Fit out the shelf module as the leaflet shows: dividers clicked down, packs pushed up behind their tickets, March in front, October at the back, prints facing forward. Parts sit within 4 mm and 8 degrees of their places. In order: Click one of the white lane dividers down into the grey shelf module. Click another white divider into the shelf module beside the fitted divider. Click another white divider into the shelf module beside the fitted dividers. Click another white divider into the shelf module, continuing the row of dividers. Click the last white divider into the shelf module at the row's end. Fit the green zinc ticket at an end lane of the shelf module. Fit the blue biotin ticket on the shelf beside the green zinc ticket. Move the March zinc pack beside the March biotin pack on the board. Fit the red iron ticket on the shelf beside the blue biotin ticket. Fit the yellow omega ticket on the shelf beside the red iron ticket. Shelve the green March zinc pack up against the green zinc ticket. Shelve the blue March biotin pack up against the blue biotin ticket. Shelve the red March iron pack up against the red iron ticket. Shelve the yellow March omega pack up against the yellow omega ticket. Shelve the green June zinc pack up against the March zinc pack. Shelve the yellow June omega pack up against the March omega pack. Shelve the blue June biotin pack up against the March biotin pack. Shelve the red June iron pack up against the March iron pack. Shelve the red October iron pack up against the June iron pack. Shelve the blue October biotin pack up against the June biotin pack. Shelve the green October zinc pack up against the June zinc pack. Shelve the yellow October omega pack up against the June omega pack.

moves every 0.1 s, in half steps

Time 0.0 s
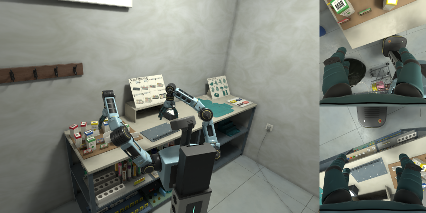C525 R527667578500600500405500470112t519434631i519566631m481566631r481434631e591650558 L425673544500600500595500530112t519566631i519434631m481434631r481566631e455655484

R504500498 L504498498
R504498498 L504496498
R504490498e498492501 L504490498e499492503
R504482498e498482501 L504480498e498482501
R502470499e498470501 L502470499e500470500
R504460498e500460500 L504460498e500460500
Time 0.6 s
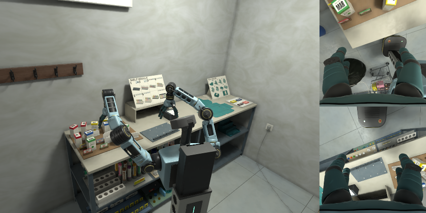C525 R527665578500600500405500470112t519434631i519566631m481566631r481434631e591648558 L425670544500600500595500530112t519566631i519434631m481434631r481566631e455653484

R504450498e498452501 L504450498e501452502
R504440498e495448498 L504440498e500446504
R502432499e488442488 L502430499e501442508
R501432497e489442490 L502432499e501440508
R501438497e494442496 L502436499e502442504
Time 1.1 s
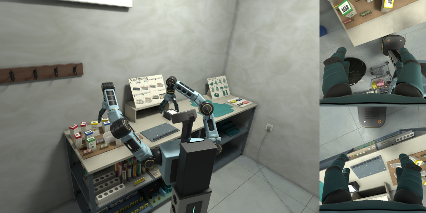C525 R527653579500600500405500470112t519434631i519566631m481566631r481434631e589637557 L425658544500600500595500530112t519566631i519434631m481434631r481566631e456642485

R504440498e498442496 L503440497e501442502
R504442498e498442496 L504440498e501444502
R504444498e501446502 L504444498e500444500
R504444498e499446503 L504444498e498444501
R504442498e497444499 L504442498e498444501
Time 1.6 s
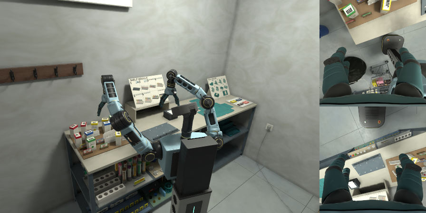C525 R527641578500600500405500470112t519434631i519566631m481566631r481434631e589625557 L425647544500600500595500530112t519566631i519434631m481434631r481566631e456630485

R504444498e499444503 L504442498e498444501
R504442498e497444499 L504440498e499444503
R504444498e500446504 L503444497e498444501
R504442498e497444499 L502442499e499444503
R504444498e500446504 L502444499e498444501
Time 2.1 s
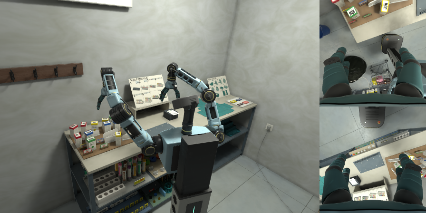C525 R527629579500600500405500470112t519434631i519566631m481566631r481434631e590613557 L425635544500600500595500530112t519566631i519434631m481434631r481566631e456618485

R504442498e498444501 L504442498e499444503
R504442498e497444499 L504440498e501444502
R504444498e499446503 L504442498e500444500
R503444497e499446503 L504442498e500444500
R504442498e497444497 L504442498e501444502
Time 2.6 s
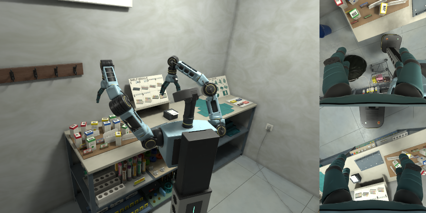C525 R527619578500600500405500470112t519434631i519566631m481566631r481434631e590602557 L425625544500600500595500530112t519566631i519434631m481434631r481566631e456607485

R504442498e497444497 L504442498e501444502
R504444498e498446501 L503444497e500444500
R503444497e499446503 L503444497e498446501
R504446498e501446506 L504444498e498446501
R504442498e497444499 L504440498e499444503
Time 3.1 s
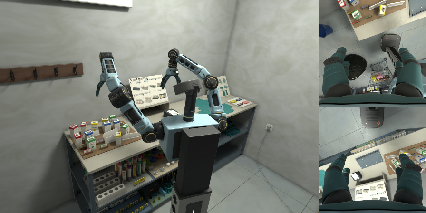C525 R527606578500600500405500470112t519434631i519566631m481566631r481434631e590591557 L425612544500600500595500530112t519566631i519434631m481434631r481566631e456595485

R504444498e498444501 L504442498e499444503
R504444498e499446503 L504444498e500444500
R504450498e505448511 L504450498e498446496
R504458498e509448511 L504456498e497450493
R504468498e508460507 L504466498e496462495
